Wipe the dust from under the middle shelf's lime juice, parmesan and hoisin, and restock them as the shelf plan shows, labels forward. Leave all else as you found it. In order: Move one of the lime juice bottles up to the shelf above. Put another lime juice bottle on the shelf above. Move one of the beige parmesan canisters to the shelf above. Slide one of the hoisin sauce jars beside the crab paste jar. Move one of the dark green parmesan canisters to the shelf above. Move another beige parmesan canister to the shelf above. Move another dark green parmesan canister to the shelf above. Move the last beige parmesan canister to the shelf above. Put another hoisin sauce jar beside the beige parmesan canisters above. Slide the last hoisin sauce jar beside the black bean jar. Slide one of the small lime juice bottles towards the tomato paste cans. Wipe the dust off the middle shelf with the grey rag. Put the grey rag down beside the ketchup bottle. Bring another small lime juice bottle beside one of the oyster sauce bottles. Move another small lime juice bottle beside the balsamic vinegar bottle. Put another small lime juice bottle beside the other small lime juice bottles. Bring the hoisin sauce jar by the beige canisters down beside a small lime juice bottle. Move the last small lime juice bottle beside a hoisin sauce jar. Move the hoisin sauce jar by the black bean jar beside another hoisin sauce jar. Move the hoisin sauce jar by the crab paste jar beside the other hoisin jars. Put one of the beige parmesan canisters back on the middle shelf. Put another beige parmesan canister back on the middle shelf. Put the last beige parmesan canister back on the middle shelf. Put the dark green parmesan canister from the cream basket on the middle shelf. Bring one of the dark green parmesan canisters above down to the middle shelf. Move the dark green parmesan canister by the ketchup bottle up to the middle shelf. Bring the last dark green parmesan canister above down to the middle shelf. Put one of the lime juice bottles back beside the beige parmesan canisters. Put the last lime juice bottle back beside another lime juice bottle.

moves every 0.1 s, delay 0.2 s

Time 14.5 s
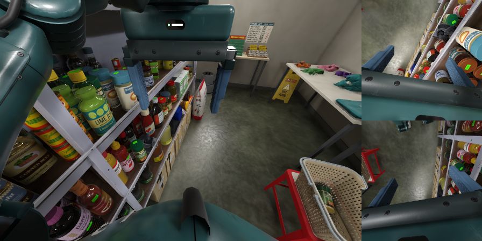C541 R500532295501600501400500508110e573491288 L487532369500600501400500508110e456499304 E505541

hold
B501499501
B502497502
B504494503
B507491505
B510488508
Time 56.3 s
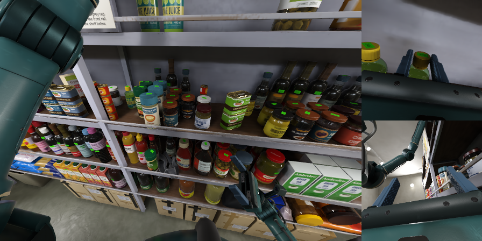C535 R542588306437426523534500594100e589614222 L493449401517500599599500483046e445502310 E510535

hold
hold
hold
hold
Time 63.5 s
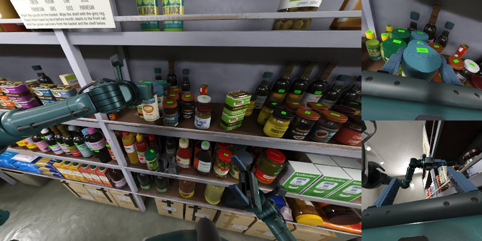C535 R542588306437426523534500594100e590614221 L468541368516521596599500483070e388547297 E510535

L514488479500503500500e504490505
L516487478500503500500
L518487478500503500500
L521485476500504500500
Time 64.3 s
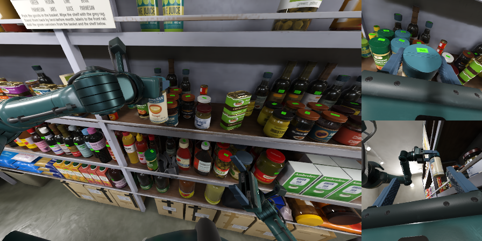C535 R542588306437426523534500594100e590614221 L483531349525521595597500474070e399539306 E510535

L533479467500506500500
L532480467500506500500
L531481468501505500500
L528482472501505499500e530468502
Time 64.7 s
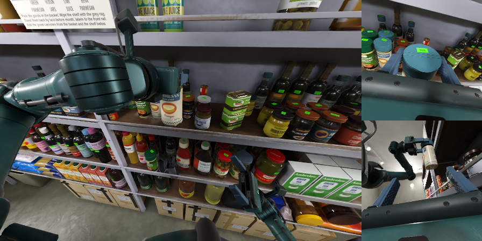C535 R542588306437426523534500594100e589614221 L497522335533521592594500466070e415529314 E510535

L524485476500504500500e520463495
L517489482500503500500e513467491
L512493488e507476492
L506497494e502487496
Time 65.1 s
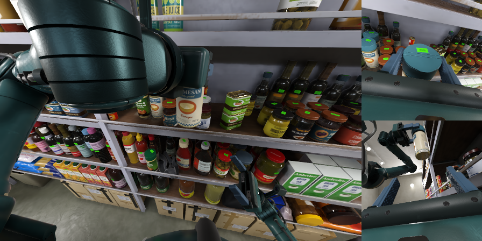C535 R542588306437426523534500594100e589614221 L509514323539521590592500460070e426514313 E510535

L501499498500501500500
hold
hold
hold
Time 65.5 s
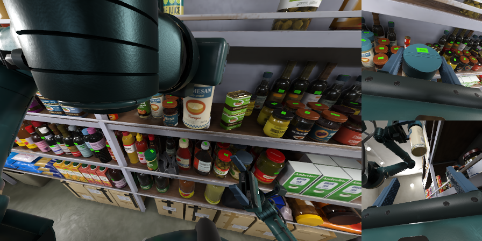C535 R542588306437426523534500594100e589614221 L511513320541521589591500458070e427511312 E510535

L502491502
L504481505
L507470506
L510461506500499500500
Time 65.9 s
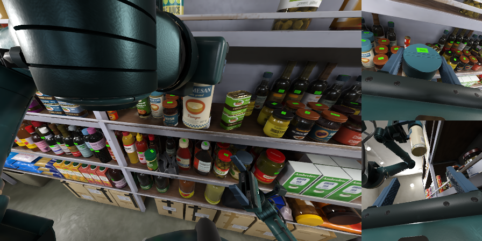C535 R542588306437426523534500594100e590614221 L512511321541521589591500459070e427510311 E510535

L512454505501498500500
L514449505501498499500
L514448505
L514448505501498500500
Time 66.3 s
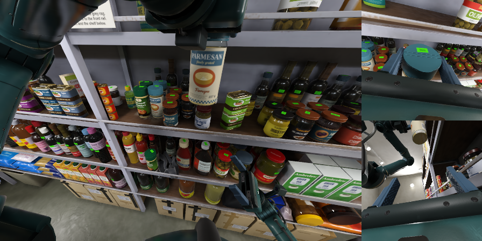C535 R542588306437426523534500594100e589614221 L516493324539521590592500461070e433501308 E510535

L515448506501497500500
L516449508
L515454512500498499500
L514460515501497499500
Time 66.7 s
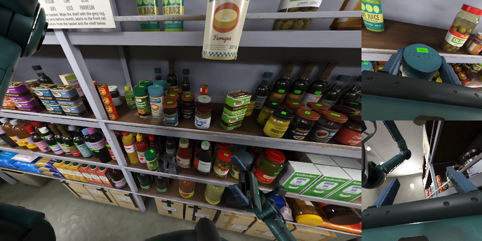C535 R542588306437426523534500594100e589614221 L523470327535521591593500464070e443491301 E510535

L513470516
L513479517501498500500
L513485523
L514490528500498499500
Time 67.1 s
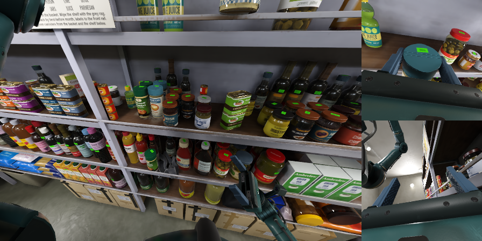C535 R542588306437426523534500594100e589614221 L529455334532521592594500467070e453486296 E510535

L516495533500498499500
L517500536501498500500
L515505533501497500500
L513509529
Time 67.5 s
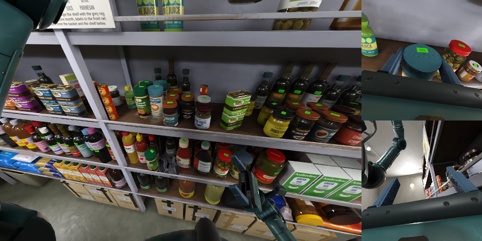C535 R542588306437426523534500594100e589614221 L537451349529521593596500470070e463487294 E510535

L513513528500498499500
L514516529500498500500
L514517527501498500500
L511517522
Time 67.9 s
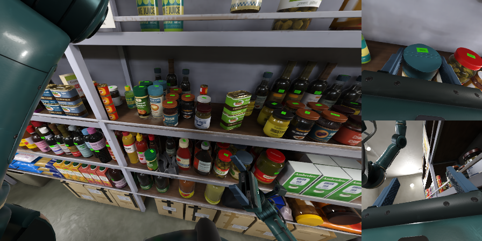C535 R542588306437426523534500594100e590614221 L542456361526521594596500473070e472491295 E510535

L506514513500499500500
L502511504
L500505500
L499503500499500500524
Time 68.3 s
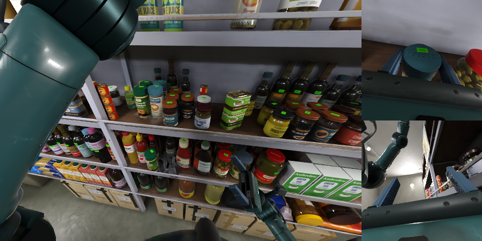C535 R542588306437426523534500594100e589614221 L546463369524521595597500475070e475495297 E510535

L500503501499500500500
hold
hold
hold
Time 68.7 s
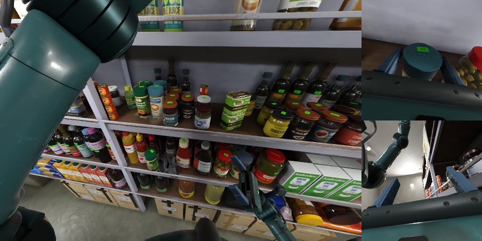C535 R542588306437426523534500594100e589614221 L546464369524521595597500475087e474495297 E510535

hold
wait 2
L498503491499501500500
L495508482498502501500e480497507
L490511477498502501500
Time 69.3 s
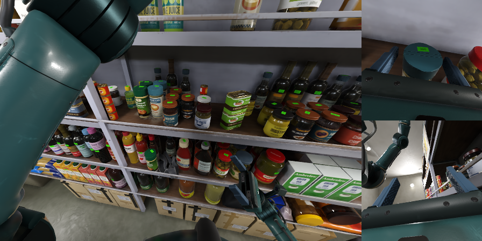C535 R542588306437426523534500594100e589614221 L546464368524521595597500475094e473495298 E510535

L487513473498502501500
L482516467497503501500
L477519463496504501500
L472522462495504501500
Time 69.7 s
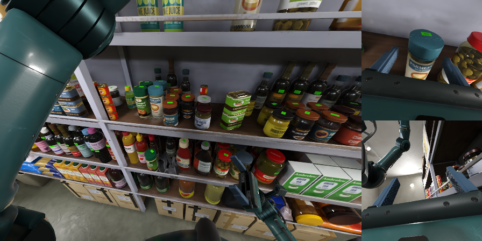C535 R542588306437426523534500594100e589614221 L542469357527524593596500472094e460495303 E510535

L471524464495504502500
L471526469496504502500
L472526475496503502500
L476525483495503502500
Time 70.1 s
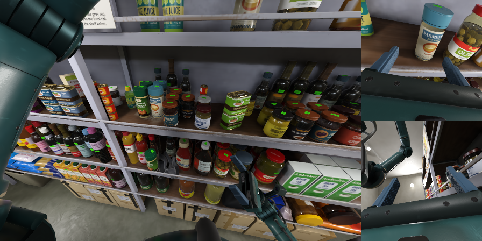C535 R542588306437426523534500594100e590614221 L530479341533529590594500466094e445498307 E510535

L480523490496503501500
L482524495497503501500e476513504
L482525499497504501500
L482526503496504502500
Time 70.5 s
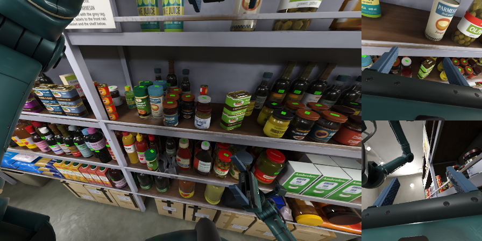C535 R542588306437426523534500594100e589614221 L519490334537534587592500461094e434503309 E510535

L482528507496504502497
L481535513497505502500
L478540518497506502500
L478541522496507502500
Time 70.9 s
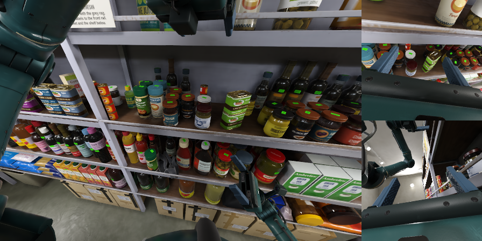C535 R542588306437426523534500594100e590614221 L511502336541539582589500455091e422514312 E510535

L479541524496507502500
L481541525496506502500
L482541526496506502500
L483540527497506502500
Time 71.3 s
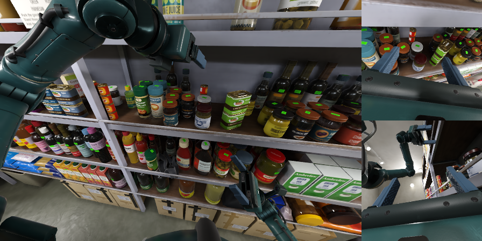C535 R542588306437426523534500594100e590614221 L502521346548545575584500446091e406530310 E510535

L483539526497506502500
L485538525497505502500
L487536524497505502500
L490530520498504502500
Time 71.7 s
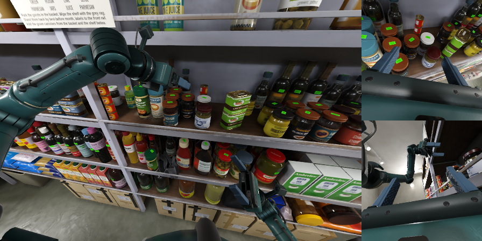C535 R542588306437426523534500594100e590614221 L494539358553550568579500439091e397541305 E510535

L493523515498503501500
L496513508499502501500
hold
hold
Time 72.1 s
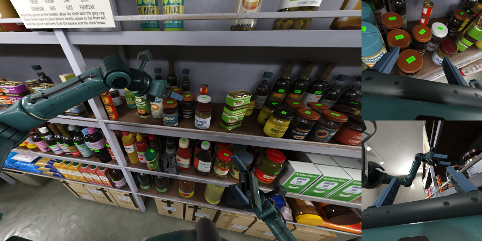C535 R542588306437426523534500594100e590614221 L490551366556554563575500434091e395546303 E510535

hold
hold
L500506504
L499513508499501501500e500501500
L498519510498502501500
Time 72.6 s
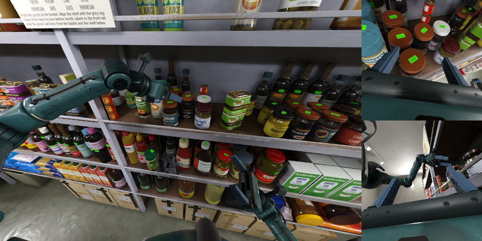C535 R542588306437426523534500594100e590614221 L490552366556554563575500434091e395546303 E510535

L498520510499503501500
L500520508499503501500
L501516505499502501500
L501508502
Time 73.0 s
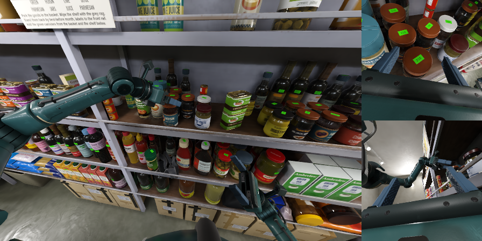C535 R542588306437426523534500594100e590614221 L489560370557556560572500431091e395549303 E510535

hold
L500500500
L500500500500500500460
L500500500500500500460
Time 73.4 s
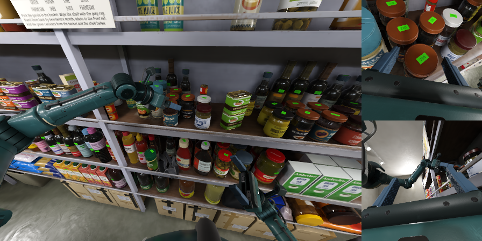C535 R542588306437426523534500594100e589614221 L490563371557557559572500430091e395549303 E510535

L500500500500500500460
L500500500500500500460
L500500500500500500460
L500500500500500500490
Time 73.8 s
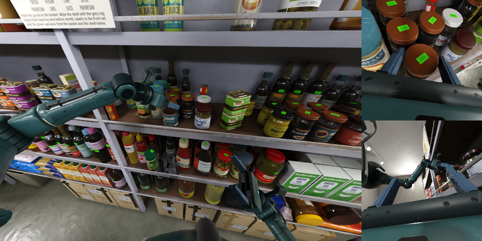C535 R542588306437426523534500594100e589614221 L490563371557557559572500430064e395549303 E510535

L500497498500500500490
L500492496500500500490
L500484496
L500478498
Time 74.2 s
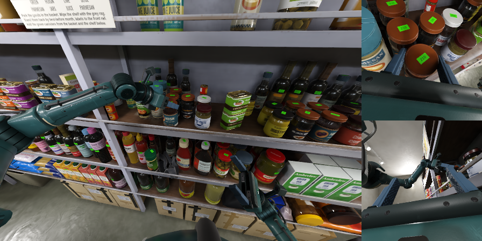C535 R542588306437426523534500594100e590614221 L490563370557558558572500430063e395549303 E510535

L500476499
L500479500
L499486500
L499493500
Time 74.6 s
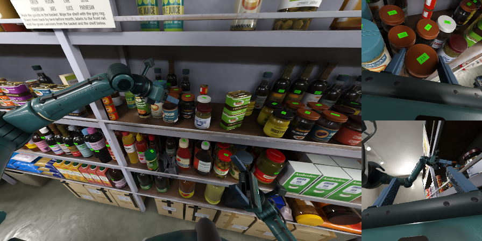C535 R542588306437426523534500594100e589614221 L490554370557558559572500430063e396546304 E510535

L500497500
hold
hold
L500499499
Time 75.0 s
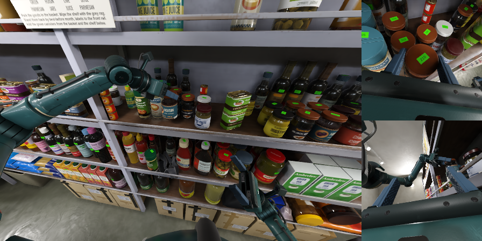C535 R542588306437426523534500594100e589614221 L490552370557557559572500430063e396545304 E510535

L503501498
L508504497500498500500
L515507495500496500500
L521511493500494500500
L525513491500493500500
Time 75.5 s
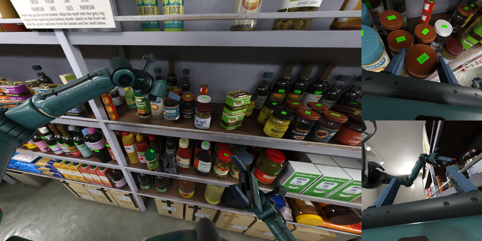C535 R542588306437426523534500594100e590614221 L493554369555557560574500432063e398546306 E510535

L526514491500493500500
L523512492500493500500
L518509494500495500500
L511507496500497500500
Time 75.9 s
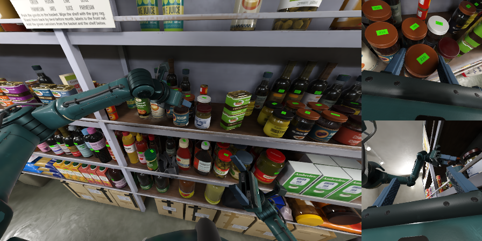C535 R542588306437426523534500594100e589614221 L504560365548557566581500441063e407548311 E510535

L504508498
L501506499
L500502499
L500503499500500500510
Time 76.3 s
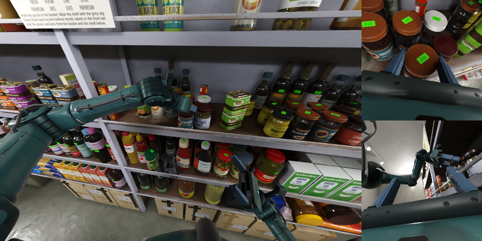C535 R542588306437426523534500594100e590614221 L507563365547557568582500443063e410549313 E510535

hold
hold
hold
hold
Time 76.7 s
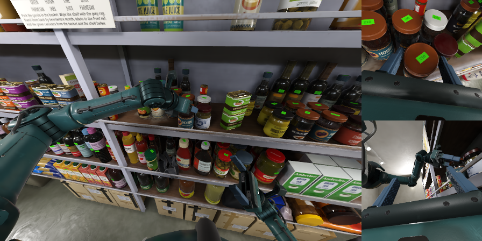C535 R542588306437426523534500594100e590614221 L507564364547557568582500443073e410550313 E510535

hold
L496498496
L493496491501500499500
L490495488502500498500
L488496486503500498500
L484496483504500497500
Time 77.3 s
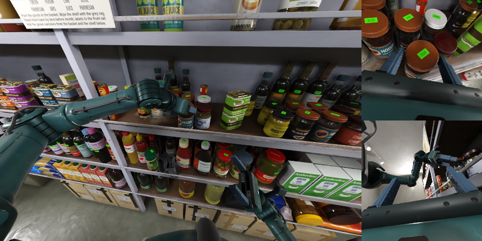C535 R542588306437426523534500594100e590614221 L505562361547555569582500443073e407550311 E510535

L479497480506499496500
L473499482510498494500
L469503486512498491500
L469508492514498490500
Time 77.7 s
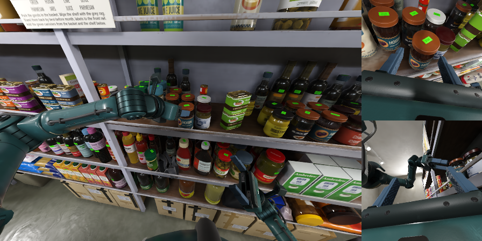C535 R542588306437426523534500594100e589614221 L495561353550544575583500445073e395552303 E510535

L471511496515498490500
L472513496515498490500
L472514495515497491500
L472515492515496492500
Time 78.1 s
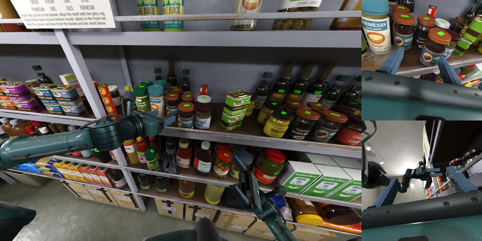C535 R542588306437426523534500594100e590614221 L482566350552519583585499447073e381558285 E510535

L472515489514496492500
L471515483514495492500
L469515477514493492500
L468514471514493493500
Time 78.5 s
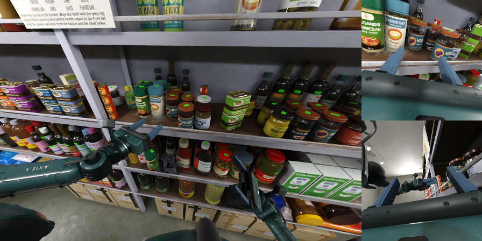C535 R542588306437426523534500594100e590614221 L469573344548495588588500452073e374560271 E510535

L469511467513493494500
L475507470509494496500
L483503478505495498500
L491500488503496499500
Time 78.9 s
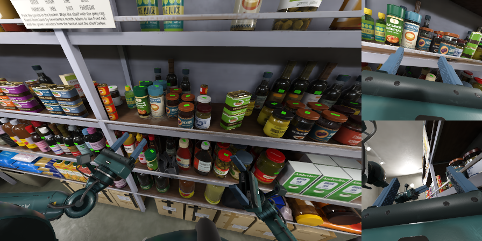C535 R542588306437426523534500594100e590614221 L457578330539476589592500460073e371557264 E510535

hold
hold
hold
hold
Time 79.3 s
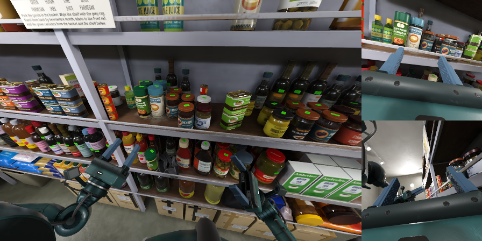C535 R542588306437426523534500594100e590614221 L454578327536473590593500463073e371557263 E510535

B500501500
B500505500
B500513500
B500520501
B500526501
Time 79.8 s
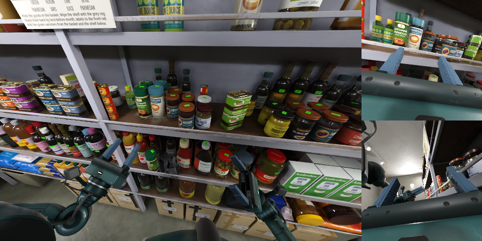C535 R542588306437425523534500594100e589614222 L454578327535473590593500463073e370557263 E510535

B500530501
B501531501
B501531501
B500528501
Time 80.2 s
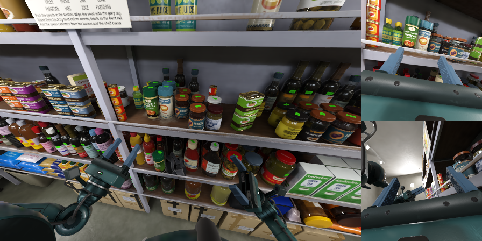C535 R542588306437426523534500594100e590614222 L454578327535473590593500463073e371557263 E510535

B500524501
B500518501
B500511500
hold
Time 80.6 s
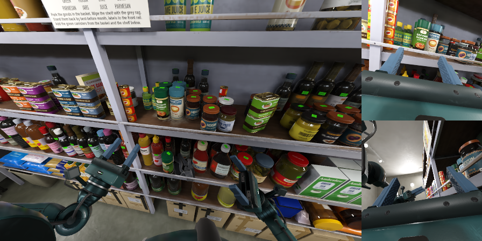C535 R542588306437426523534500594100e590614221 L455578327535473590593500463073e371557263 E510535

L501500499
hold
hold
hold
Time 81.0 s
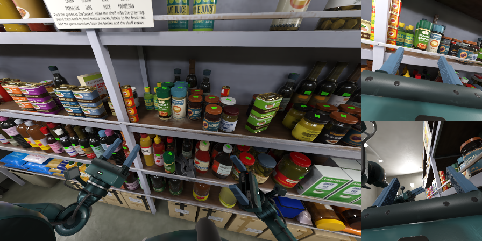C535 R542588306437426523534500594100e589614221 L454578327535473590593500463073e371557263 E510535

L502500508500501500500
L505499518499503500500
L509496529497505501500
L513492536496506502500
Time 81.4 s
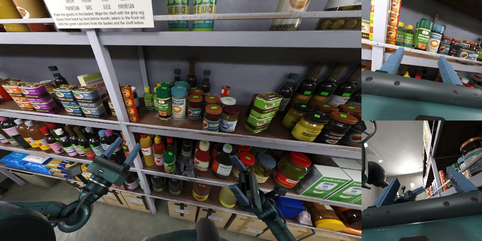C535 R542588306437426523534500594100e589614221 L455578331537474589592500461073e371557264 E510535

L514489536494506503500
L514487534493506503505
L514485533493506504500
L515484534492506505507
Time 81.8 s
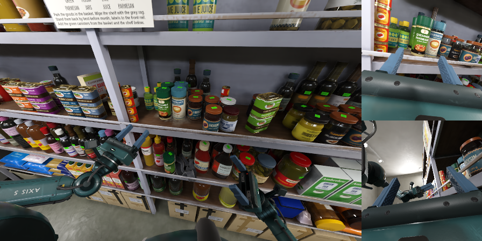C535 R542588306437426523534500594100e589614221 L461573347546482587589500453076e373558268 E510535

L517482535491506505500
L518480536491506505505
L519480535492507506500
L518481532492507506500
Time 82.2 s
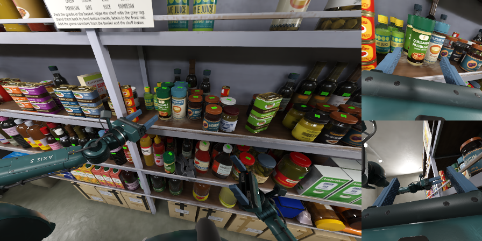C535 R542588306437426523534500594100e589614221 L468566363554497584584500446088e376559276 E510535

L515483526493506505500
L512487519495505504500
L507493511
L502498504499501501503
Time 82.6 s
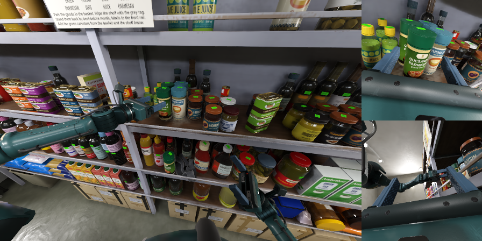C535 R542588306437426523534500594100e589614221 L475558375561509579579500439088e381552287 E510535

hold
hold
hold
hold
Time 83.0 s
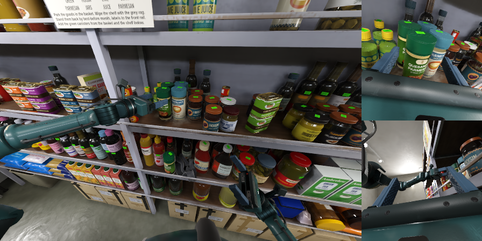C535 R542588306437426523534500594100e589614221 L475558376562510578578500438091e382551288 E510535

L503497505499501501500
L506493511497503503500
L510491515496505504500
L511490515496506504500
L510492512497506503500
